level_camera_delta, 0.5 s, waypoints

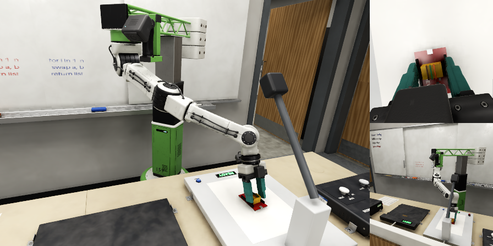R 276 503 654, 17 93 -33, -89 0 -45, 49. Camera 569, 1 33 94, 100 -4 0

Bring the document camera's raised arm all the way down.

R437391500548521464500
